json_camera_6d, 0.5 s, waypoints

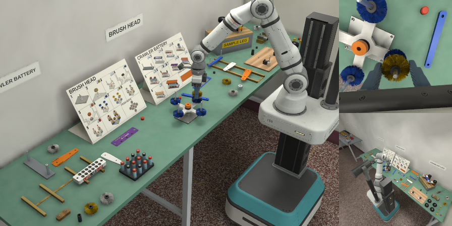R 140 -101 2116, 0 82 58, 16 -57 81, 51. Base. Camera 1239, 0 -82 -58
{"arm": {"position": [0.140, -0.101, 2.116], "rotation": [-0.987, -0.087, 0.132, 0.158, -0.569, 0.807], "gripper": 0.051}, "base": [0.000, 0.000, 0.000]}

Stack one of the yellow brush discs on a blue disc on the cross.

{"arm": {"position": [0.140, -0.089, 2.125], "rotation": [-0.987, -0.088, 0.132, 0.158, -0.569, 0.807], "gripper": 0.046}, "base": [0.000, 0.000, 0.000]}
